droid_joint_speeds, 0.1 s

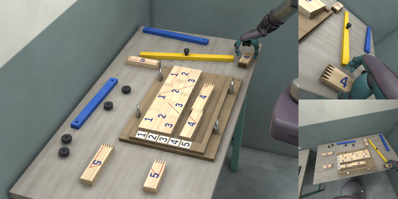R joints 67 70 9 61 41 41 -97, 446 -509 35, 0 0 -100, 100 3 0, 60, tips 15 9 125, 23 84 125, 6 84 125, -10 41 65, -21 39 59. Torso joints 785. Base. Camera -111 1334 1148, 41 -70 -59, -87 -49 -2

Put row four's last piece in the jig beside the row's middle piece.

[0.00, 0.14, 0.01, -0.10, -0.02, 0.00, -0.05, 0.43, 0.000, 0.020, 0.000, 0.000, -0.025, 0.000, 0.000, -0.025, 0.000, 0.000, 0.000, 0.000, 0.000, 0.000, 0.000, 0.000, 0.000, 0.000, 0.00]
